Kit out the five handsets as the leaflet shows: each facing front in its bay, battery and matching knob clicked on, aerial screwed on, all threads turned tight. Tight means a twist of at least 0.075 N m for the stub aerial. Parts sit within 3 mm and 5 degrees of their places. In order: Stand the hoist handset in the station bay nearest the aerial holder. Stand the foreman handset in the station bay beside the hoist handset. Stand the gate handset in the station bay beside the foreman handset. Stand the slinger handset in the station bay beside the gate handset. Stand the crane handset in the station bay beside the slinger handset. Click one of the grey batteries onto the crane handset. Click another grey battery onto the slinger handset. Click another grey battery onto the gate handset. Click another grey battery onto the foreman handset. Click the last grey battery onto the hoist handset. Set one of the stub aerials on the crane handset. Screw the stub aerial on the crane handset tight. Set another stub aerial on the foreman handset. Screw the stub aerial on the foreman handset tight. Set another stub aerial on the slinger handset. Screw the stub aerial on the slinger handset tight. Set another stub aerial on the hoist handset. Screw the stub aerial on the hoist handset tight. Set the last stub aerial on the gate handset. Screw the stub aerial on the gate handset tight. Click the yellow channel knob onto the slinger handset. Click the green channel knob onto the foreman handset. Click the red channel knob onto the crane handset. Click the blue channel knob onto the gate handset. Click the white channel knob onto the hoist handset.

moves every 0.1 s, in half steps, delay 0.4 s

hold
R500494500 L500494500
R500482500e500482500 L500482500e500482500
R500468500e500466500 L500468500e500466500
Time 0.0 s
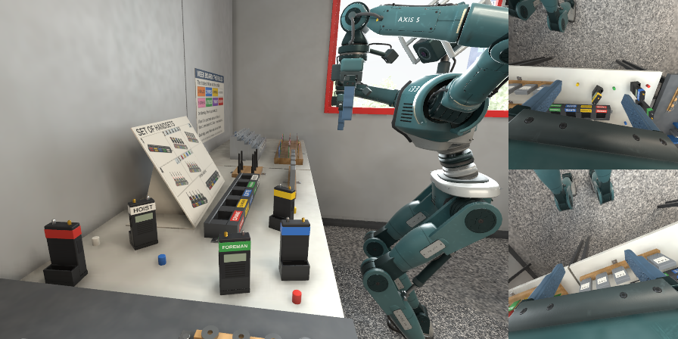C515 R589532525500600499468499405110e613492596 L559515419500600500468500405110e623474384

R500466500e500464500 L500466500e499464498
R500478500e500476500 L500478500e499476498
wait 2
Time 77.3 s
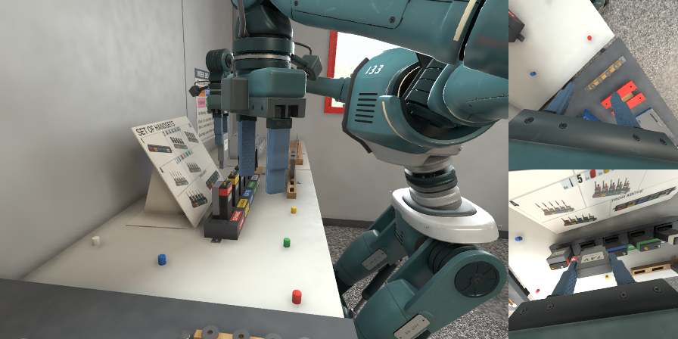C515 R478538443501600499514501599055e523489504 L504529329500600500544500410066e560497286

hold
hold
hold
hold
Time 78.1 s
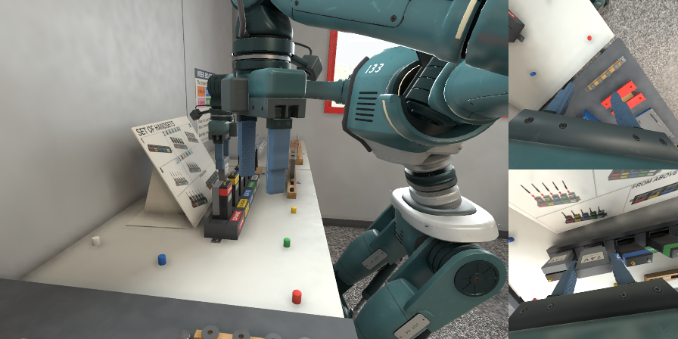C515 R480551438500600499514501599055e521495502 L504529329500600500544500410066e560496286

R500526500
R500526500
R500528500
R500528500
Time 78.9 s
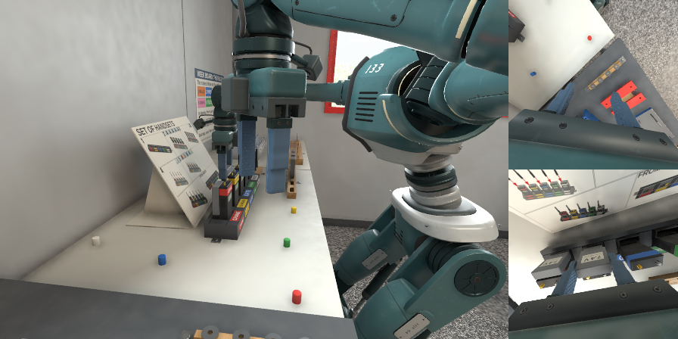C515 R482559438500600499515501599055e522499503 L504529329500600500544500410066e560496286

R500528500
R500520500
R500508500
R500494500
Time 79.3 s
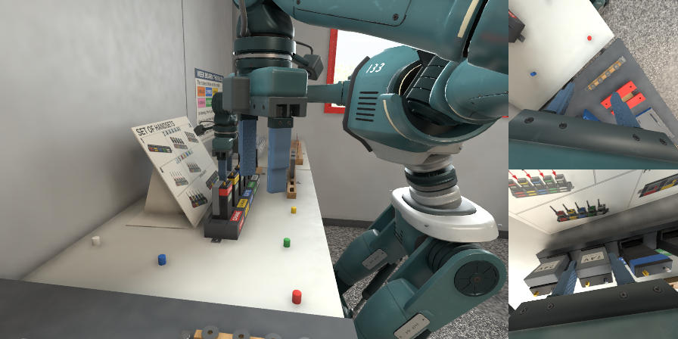C515 R482563438499600499515501599055e522501502 L504529329500600500544500410066e560496286

R500492500
hold
hold
hold
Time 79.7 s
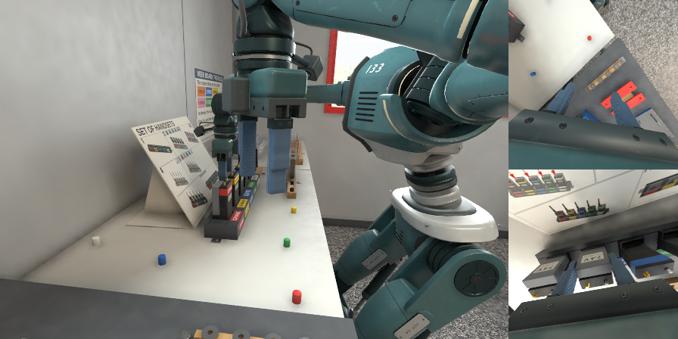C515 R482563438499600499515501599055e521501502 L504529329500600500544500410066e560496286

hold
hold
R500496500
R502496499
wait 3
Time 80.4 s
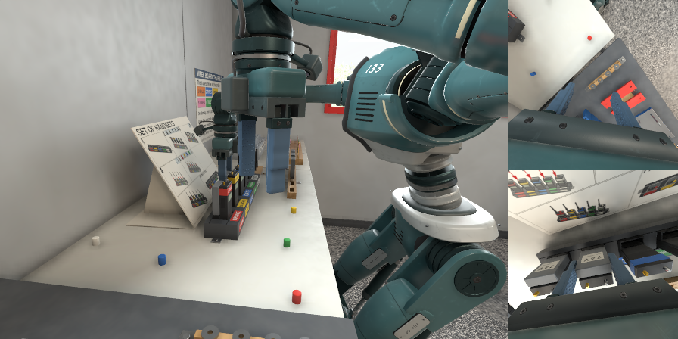C515 R482563438499600499515501599055e522501502 L504529329500600500544500410066e560496286

R500504500
R500508500500500500512
R500506500
hold
hold
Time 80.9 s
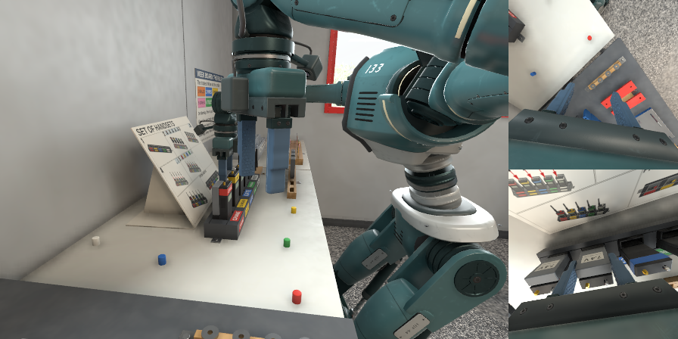C515 R482562438499600499515501599055e522501503 L504529329500600500544500410066e560496286

R501496502
R501472502
R504444503
R511426515
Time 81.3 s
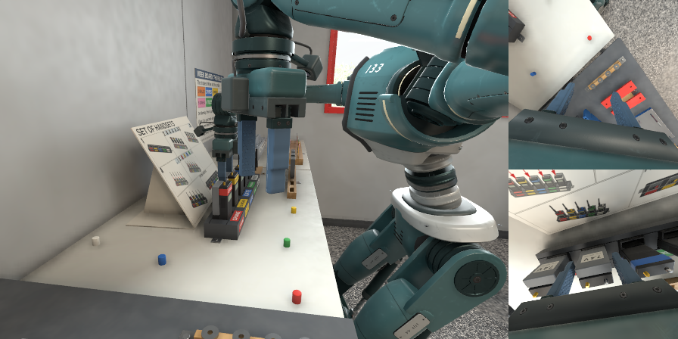C515 R482563438499600499515501599067e522501502 L504529329500600500544500410066e560496286

R525424535
R545442563
R563464588
R571482599
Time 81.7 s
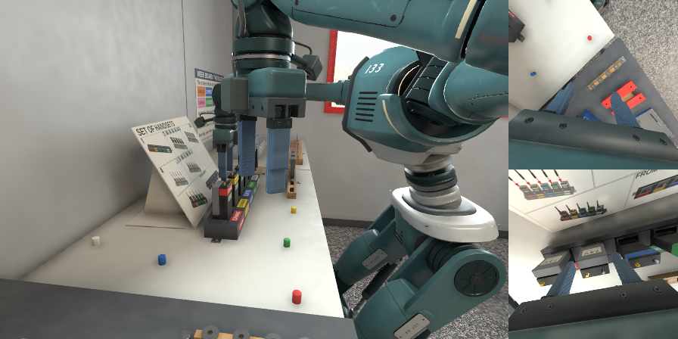C515 R483555439499600499515501599067e522498503 L504529329500600500544500410066e560496286

R575494604
R576502606e592500594
R576506606
R576510606
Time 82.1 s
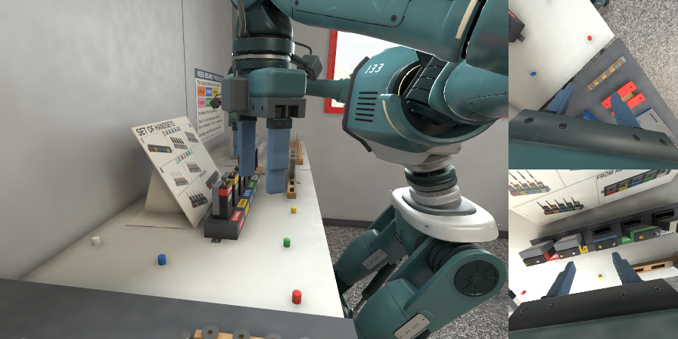C515 R494544454498600499515501599067e530492517 L504529329500600500544500410066e560496286

R576510606501498497500
R575514604
R575516604499500498500
R576520606
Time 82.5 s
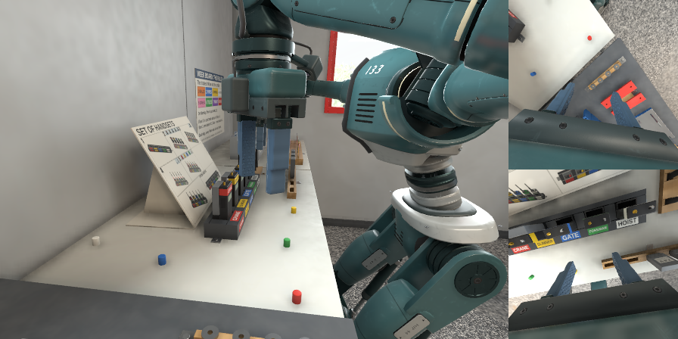C515 R510544477498600499515501599067e550493538 L504529329500600500544500410066e560497286

R574524602
R567532592
R556538578
R536544549
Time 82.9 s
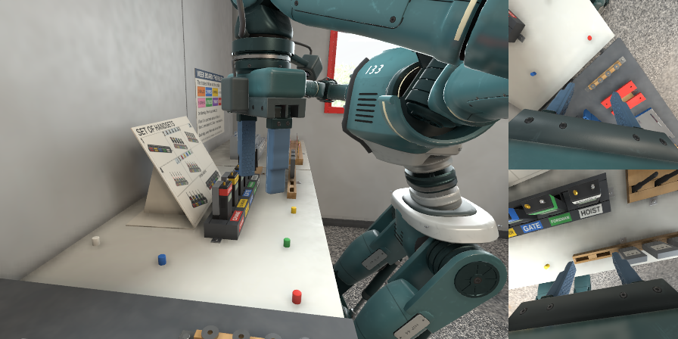C515 R526547501498600499514501599067e579497551 L504529329500600500544500410066e560497286

R515544524
R504528509
hold
R500500500
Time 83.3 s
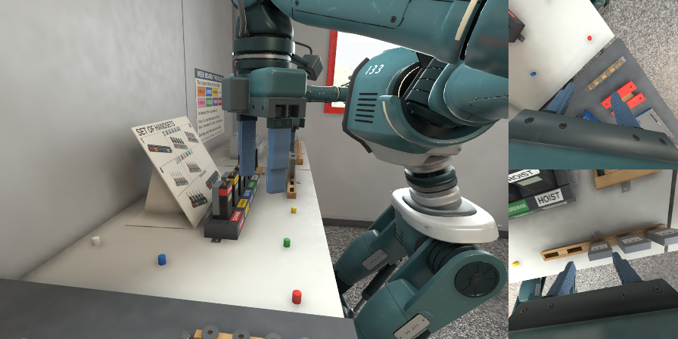C515 R540554519499600499514501599067e607500551 L504529329500600500544500410066e560497286

hold
hold
hold
R498522501500498500500
R498542501
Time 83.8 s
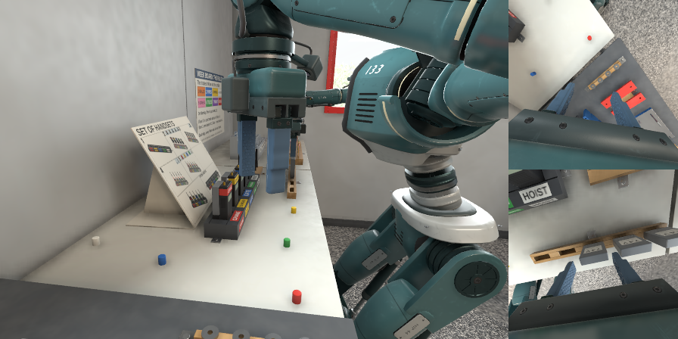C515 R541559521499600499514501599067e611500551 L504529329500600500544500410066e560497286

R500544500
R500534500
R500520500
hold
hold
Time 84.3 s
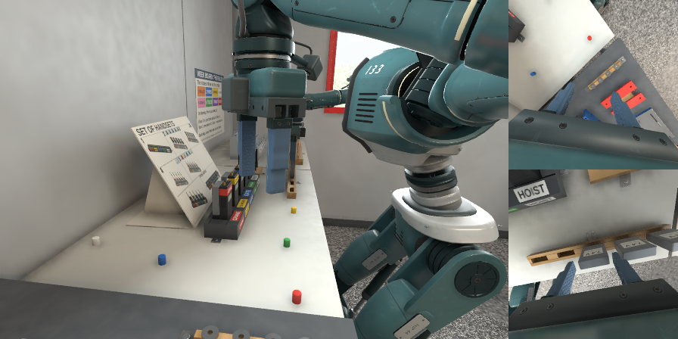C515 R541564521499600500513501599067e610500551 L504529329500600500544500410066e560497286

R500498500500500500460
R500500500500500500460
R500500500500500500460
hold
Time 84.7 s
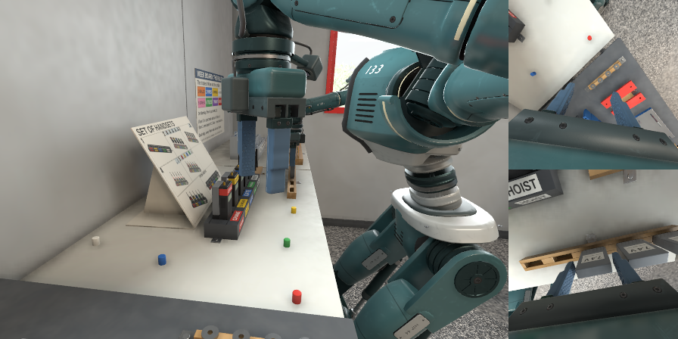C515 R541569521499600499513501599067e609500551 L504529329500600500544500410066e560497286

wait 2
R500500500500500500460
R500500500500500500460
R500500500500500500490
R500500500500500500490
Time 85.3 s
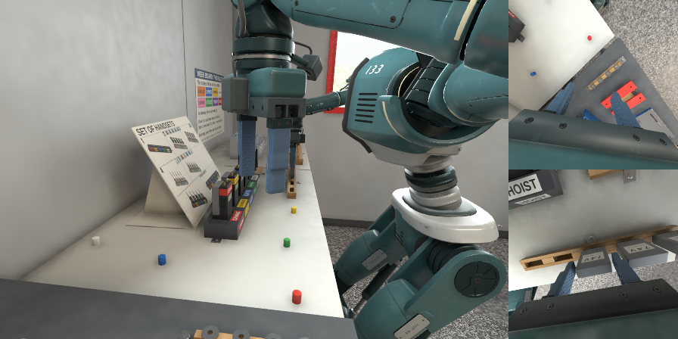C515 R541569521499600499513501599061e609500551 L504529329500600500544500410066e560497286

R500500500500500500490
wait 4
R498470501
R497436499
R489406492
R476388482
R456388468
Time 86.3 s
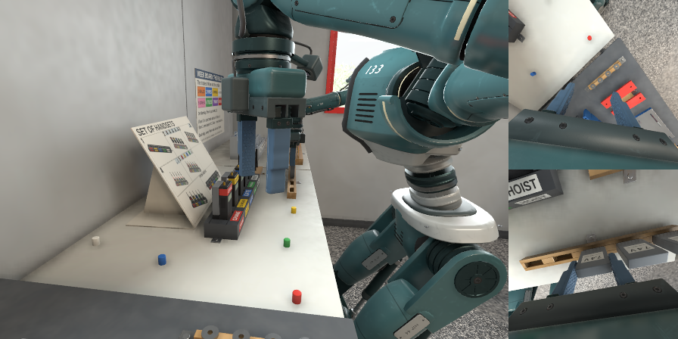C515 R541568521499600499513501599055e609500551 L504529329500600500544500410066e560497286

R439398454
R424416441e376470498 Le498500501
R413432432e370458486
R406448427
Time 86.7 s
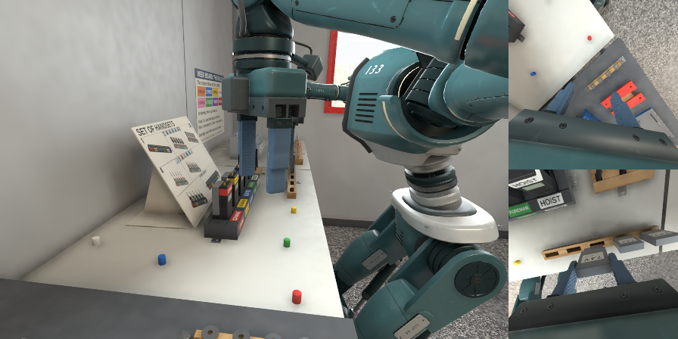C515 R537546519499600500513501599055e607500552 L504529329500600500544500410066e560497286

R404464421
R402480418
R401492416
R402508413
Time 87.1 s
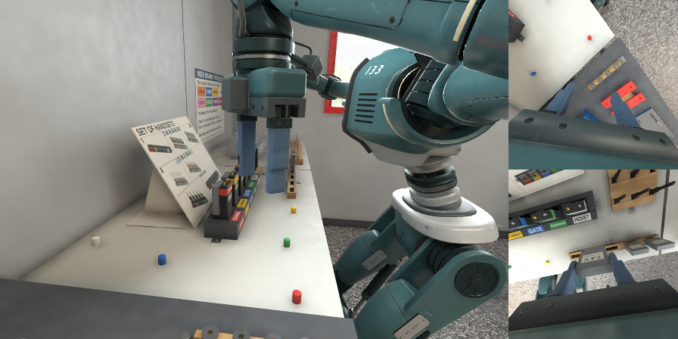C515 R520529505500600500513500599055e581494551 L504529329500600500544500410066e560497286

R406522412501500502500
R415542412
R429560414
R455580428e450524446
